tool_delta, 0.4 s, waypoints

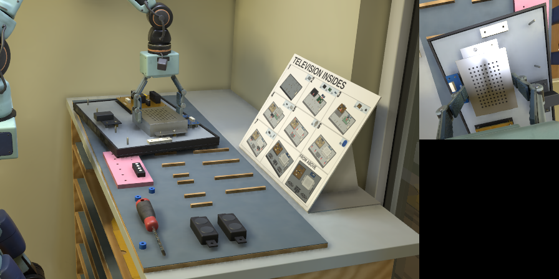R -118 569 1697, 1 100 -2, -91 0 -42, 109. Base. Camera 644, 1 35 94, 100 -4 0

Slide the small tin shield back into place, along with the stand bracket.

R500500490499499501491 B500500500
